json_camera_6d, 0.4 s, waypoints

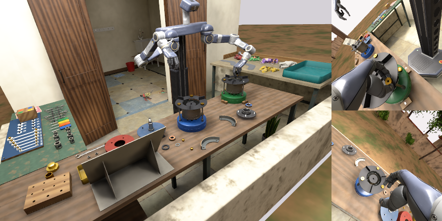R 53 -310 1335, 9 88 47, 62 32 -72, 38, tips 15 20 125, 24 73 125, 6 73 126, -10 40 66, -21 39 60. L 661 -334 1726, 9 88 47, 92 -25 30, 16, tips 18 -30 124, 24 -61 125, 5 -61 125, -11 -43 56, -22 -42 51. Base. Camera 782, -9 -88 -47
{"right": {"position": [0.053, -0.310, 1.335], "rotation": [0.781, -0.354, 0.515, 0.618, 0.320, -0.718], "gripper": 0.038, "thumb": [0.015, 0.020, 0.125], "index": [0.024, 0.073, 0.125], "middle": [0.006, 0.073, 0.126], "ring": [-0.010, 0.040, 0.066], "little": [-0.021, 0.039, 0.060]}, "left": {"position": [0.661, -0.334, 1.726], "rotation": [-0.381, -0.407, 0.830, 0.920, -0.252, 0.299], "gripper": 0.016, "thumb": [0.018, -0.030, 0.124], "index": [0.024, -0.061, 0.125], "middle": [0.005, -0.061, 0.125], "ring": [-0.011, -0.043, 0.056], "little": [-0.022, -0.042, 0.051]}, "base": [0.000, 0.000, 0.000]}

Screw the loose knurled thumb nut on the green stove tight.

{"right": {"position": [0.052, -0.310, 1.336], "rotation": [0.783, -0.353, 0.512, 0.615, 0.320, -0.720], "gripper": 0.039, "thumb": [0.015, 0.020, 0.124], "index": [0.024, 0.073, 0.125], "middle": [0.006, 0.073, 0.125], "ring": [-0.010, 0.040, 0.066], "little": [-0.021, 0.039, 0.059]}, "left": {"position": [0.660, -0.335, 1.726], "rotation": [-0.158, -0.455, 0.876, 0.984, -0.151, 0.099], "gripper": 0.001, "thumb": [0.016, -0.060, 0.111], "index": [0.021, -0.046, 0.119], "middle": [0.005, -0.047, 0.118], "ring": [-0.011, -0.044, 0.055], "little": [-0.021, -0.042, 0.050]}, "base": [0.000, 0.000, 0.000]}
